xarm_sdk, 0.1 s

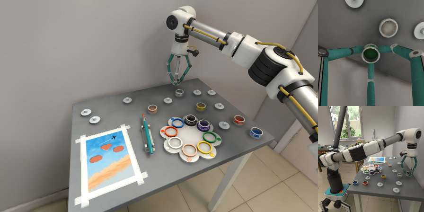R 865 -190 50, 5 0 -100, 8 100 1, 34, tips 0 -24 198, 19 12 199, -21 12 198. Base. Camera 244 174 441, 72 -31 -62, -39 -92 1
arm.set_servo_cartesian([865.4, -190.4, 50.4, 179.7, 3.0, 175.6])
arm.set_gripper_position(164)
arm.move_thumb(0.0, -23.6, 198.4)
arm.move_index(19.5, 11.7, 198.7)
arm.move_middle(-20.5, 11.6, 198.3)
base.move(0.0, 0.0, 0.0)

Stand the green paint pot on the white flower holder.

arm.set_servo_cartesian([809.8, -182.7, 72.1, 179.6, 2.9, 176.1])
arm.set_gripper_position(92)
arm.move_thumb(0.0, -12.5, 195.8)
arm.move_index(3.7, 2.8, 193.9)
arm.move_middle(-5.3, 3.0, 193.5)
base.move(0.1, 0.1, 0.0)
